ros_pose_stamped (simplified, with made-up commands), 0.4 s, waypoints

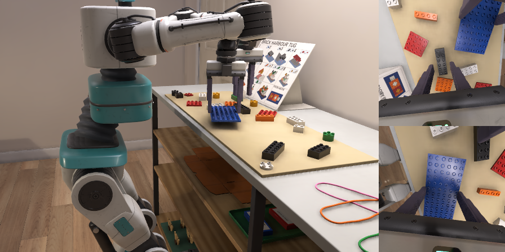R 390 -67 913, 0 0 -100, 95 -31 0, 89. L 512 46 945, 0 0 -100, -100 2 0, 45. Base. Camera -69 -1141 1204, 28 91 -29, 96 -29 1
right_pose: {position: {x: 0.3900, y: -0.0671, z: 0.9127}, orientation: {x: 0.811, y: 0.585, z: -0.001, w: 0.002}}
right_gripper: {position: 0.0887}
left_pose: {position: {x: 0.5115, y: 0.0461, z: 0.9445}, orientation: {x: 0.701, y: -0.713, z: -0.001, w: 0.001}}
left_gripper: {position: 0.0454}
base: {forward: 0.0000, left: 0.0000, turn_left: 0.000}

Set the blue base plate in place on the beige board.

right_pose: {position: {x: 0.3887, y: -0.0620, z: 0.8896}, orientation: {x: 0.800, y: 0.599, z: 0.002, w: -0.001}}
right_gripper: {position: 0.0770}
left_pose: {position: {x: 0.5113, y: 0.0458, z: 0.9445}, orientation: {x: 0.701, y: -0.713, z: -0.001, w: 0.001}}
